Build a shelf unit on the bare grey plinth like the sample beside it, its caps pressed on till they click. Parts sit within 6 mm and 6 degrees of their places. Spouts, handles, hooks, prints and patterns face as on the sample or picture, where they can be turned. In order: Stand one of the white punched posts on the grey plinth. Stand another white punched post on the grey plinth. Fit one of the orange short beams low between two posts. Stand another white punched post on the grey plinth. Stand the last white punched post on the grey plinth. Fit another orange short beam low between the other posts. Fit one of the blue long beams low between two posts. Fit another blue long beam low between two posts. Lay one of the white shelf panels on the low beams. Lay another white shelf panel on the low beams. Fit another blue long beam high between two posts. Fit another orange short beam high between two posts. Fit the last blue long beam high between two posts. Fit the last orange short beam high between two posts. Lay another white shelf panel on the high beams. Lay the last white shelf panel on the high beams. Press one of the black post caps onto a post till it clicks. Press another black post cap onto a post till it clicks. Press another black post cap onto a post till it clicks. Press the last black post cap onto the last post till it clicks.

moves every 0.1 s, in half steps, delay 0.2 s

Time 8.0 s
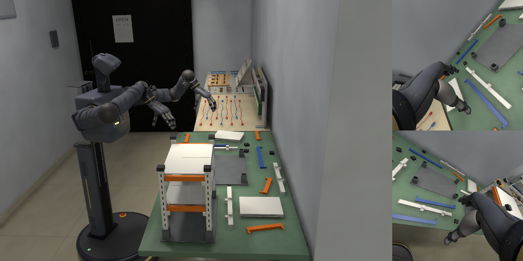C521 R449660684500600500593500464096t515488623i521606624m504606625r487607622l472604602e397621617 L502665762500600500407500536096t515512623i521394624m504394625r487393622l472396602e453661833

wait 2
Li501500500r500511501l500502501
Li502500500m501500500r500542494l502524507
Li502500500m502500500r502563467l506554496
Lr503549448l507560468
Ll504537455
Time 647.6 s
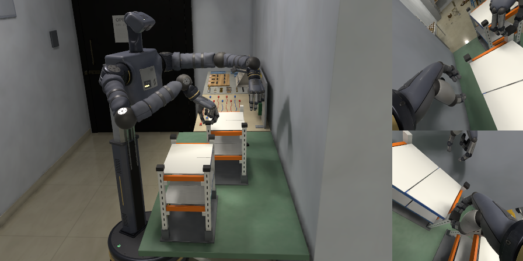C521 R506645648500600500600500498022t515529624i523566625m506566625r490543556l478541551e417624607 L562636675497600498496502600040t515481625i524426625m506426625r490460566l479461560e530594771

hold
hold
hold
R500502500t503530488i499484495m499485494r500500501l500500501
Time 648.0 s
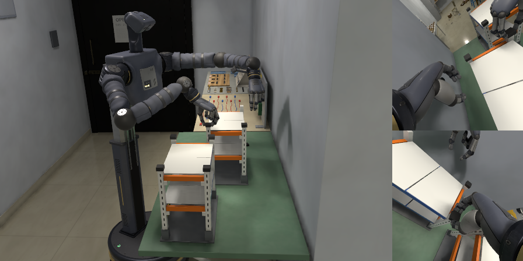C521 R506647648500600500600500498022t515529624i523566625m506566625r490543556l478541551e417625608 L562637675497600498496502600040t515481625i524426625m506426625r490460566l479461560e530594771

R500504500t506545475i497475490m499477489
R498506500t506547472i497474488m499476487
R498508500t506548472i497472488m498475487
R498512500r500500499l500500499
R500518500t507548471
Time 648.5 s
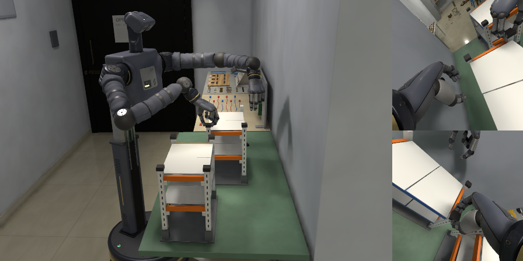C521 R506647648500600500600500498020t515530624i525565625m506566624r490543557l478542552e416625608 L562636675497600498496502600040t515481625i524426625m506426625r490460566l479461560e530594771

R498524502i491475489m496476488
R499528504t505548472i490476490m495477489
R498532502i493476490
R498536500t507548471i498474489
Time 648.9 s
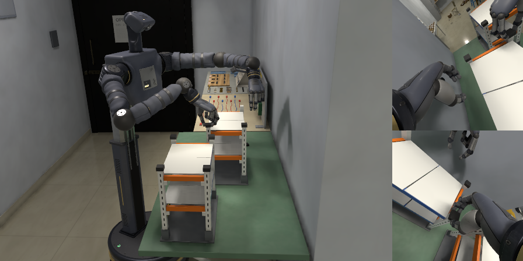C521 R506648648501600500600499497020t515530624i522565625m510565624r490543556l478542551e416626608 L561636675497600498496502600040t515481625i524426625m506426625r490460566l479461560e530594771

hold
hold
hold
R500524498501506506500
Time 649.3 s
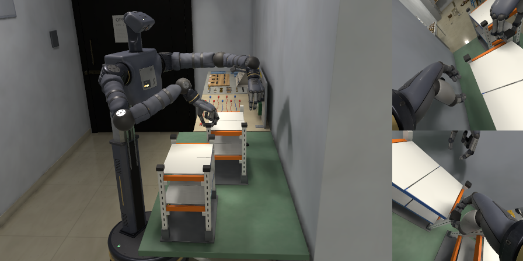C521 R506648648502600500600498498020t514531624i521565625m510565624r490543556l478542551e416626608 L561636676497600498496502600040t515481625i524426625m506426625r490460566l479461560e530594771

R500514498501512506500e504496499
R500506498e504494499
R498500498
R498498500t509549470m495475488
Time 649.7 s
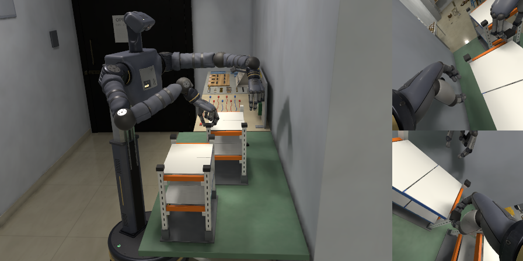C521 R506648648500600500600500492020t513530624i521565625m510566624r490543556l478542551e417625608 L562637675497600498496502600040t515481625i524426625m506426625r490460566l479461560e530594771

R498496500
hold
R500496500
hold
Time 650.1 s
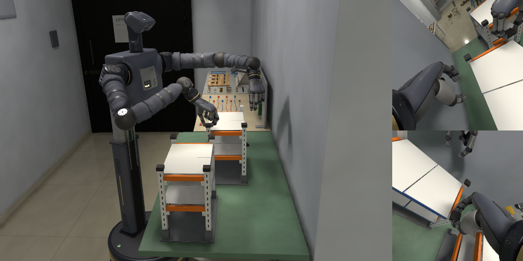C521 R506648648500600500600500493020t513530624i521565625m509566625r490543556l478542551e417625608 L562636675497600498496502600040t515481625i524426625m506426625r490460566l479461560e530594771

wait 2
R498498500t506539481i500479492m497481491
R498502500t502515496i500493498m499493498
Rt500499500i499501500m500501500
Rt500498500i499502500m500502500
Rt500498499i499503500m501503500
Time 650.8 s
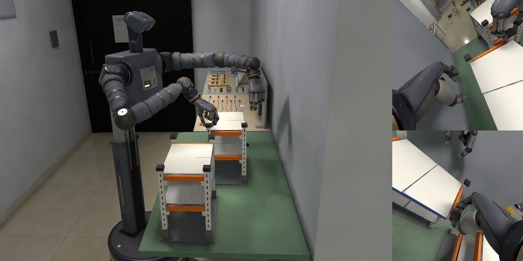C521 R506648648500600500600500492023t513529624i522566625m509567625r490543556l478542551e417625608 L562636675497600498496502600040t515481625i524426625m506426625r490460566l479461560e530594771

Rt500497500i499504500m501503500
Rt501490500i500510500m499509500r500500503l501499504
Rt501492500i501507500m499505500r500499504l501499503
Rt501495500i502502500m499502500r500498507l501498506
